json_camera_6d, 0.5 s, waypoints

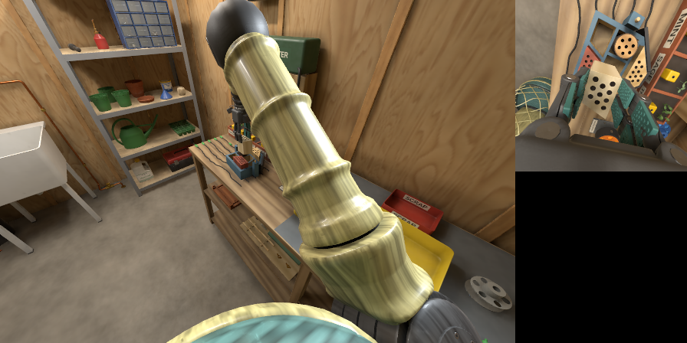R -76 -182 958, 1 78 63, 76 -41 50, 45. Base. Head -31 39. Camera 682, 0 -78 -63
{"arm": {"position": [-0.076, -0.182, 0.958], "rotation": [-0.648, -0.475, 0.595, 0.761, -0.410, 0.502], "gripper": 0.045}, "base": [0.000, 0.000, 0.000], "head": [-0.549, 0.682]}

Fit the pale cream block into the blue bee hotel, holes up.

{"arm": {"position": [-0.139, -0.183, 1.018], "rotation": [-0.542, -0.531, 0.652, 0.840, -0.345, 0.418], "gripper": 0.040}, "base": [0.000, 0.000, 0.000], "head": [-0.549, 0.682]}
